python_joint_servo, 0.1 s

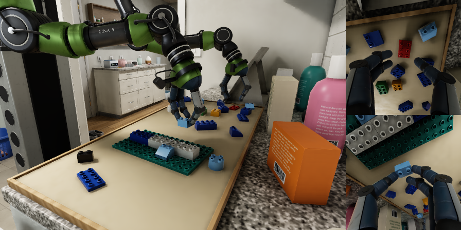R joints -25 15 83 -22 -70 -124, 576 0 79, -2 19 -98, -91 41 9, 19, tips 0 -19 145, 12 24 147, -12 12 144. L joints 20 17 78 22 -62 143, 612 379 68, 0 1 -100, 98 -21 0, 44, tips 0 31 145, 12 -30 146, -12 -29 147. Torso joints 803. Base. Camera 793 -476 251, -46 84 -30, 88 48 0
right.servo_j([-0.445, 0.267, 1.453, -0.382, -1.223, -2.170])
right.gripper.move(0.019)
right.move_thumb(0.000, -0.019, 0.145)
right.move_index(0.012, 0.024, 0.147)
right.move_middle(-0.012, 0.012, 0.144)
left.servo_j([0.353, 0.300, 1.369, 0.392, -1.084, 2.488])
left.gripper.move(0.044)
left.move_thumb(0.000, 0.031, 0.145)
left.move_index(0.012, -0.030, 0.146)
left.move_middle(-0.012, -0.029, 0.147)
torso.move(0.803)
base.move(0.000, 0.000, 0.000)

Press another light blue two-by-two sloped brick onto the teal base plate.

right.servo_j([-0.359, 0.247, 1.471, -0.280, -1.177, -2.345])
right.gripper.move(0.004)
right.move_thumb(0.000, -0.011, 0.142)
right.move_index(0.012, 0.007, 0.142)
right.move_middle(-0.012, 0.011, 0.144)
left.move_index(0.012, -0.030, 0.147)
left.move_middle(-0.012, -0.030, 0.147)
